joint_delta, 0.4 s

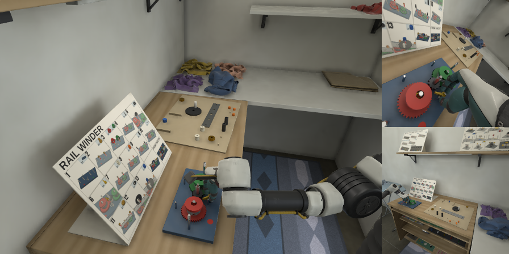R joints 38 -6 64 -43 -95 87, 568 -290 50, 6 -2 -100, 3 -100 2, 12, tips 14 33 124, 24 59 125, 6 60 124, -10 43 56, -22 42 51. Torso joints 345. Base. Camera 680 227 642, -8 -84 -54, -100 9 0

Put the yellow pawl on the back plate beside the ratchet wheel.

R511500509502479483500t500500500i500501500m500500500r500499500l501499501 B500500500
